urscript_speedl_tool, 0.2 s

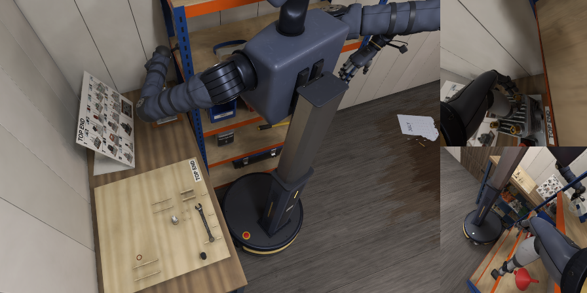R 576 893 955, 0 100 0, -88 0 -47, 96, tips 15 -12 123, 21 106 124, 4 106 125, -13 107 122, -28 104 102. L -333 947 1059, 0 100 1, 70 1 -71, 23, tips 15 -28 124, 23 -66 125, 6 -66 125, -10 -40 66, -21 -39 59. Base. Camera 1135, -3 83 55, 100 4 0

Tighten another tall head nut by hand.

speedl(in_tool([0.000, 0.000, 0.000, 0.00, 0.00, 0.00]), a=5) # right
rq_move(0) # right
set_thumb([0.000, 0.000, 0.000]) # right
set_index([0.000, 0.000, 0.000]) # right
set_middle([0.000, 0.000, 0.000]) # right
set_ring([0.000, 0.000, 0.000]) # right
set_little([0.000, 0.000, 0.000]) # right
speedl(in_tool([0.000, 0.000, 0.000, 0.00, 0.00, 0.00]), a=5) # left
rq_move(215) # left
set_thumb([0.000, -0.013, 0.000]) # left
set_index([0.000, 0.012, 0.000]) # left
set_middle([0.000, 0.011, 0.000]) # left
set_ring([0.000, 0.000, 0.000]) # left
set_little([0.000, 0.000, 0.000]) # left
set_base([0.000, 0.000, 0.00])
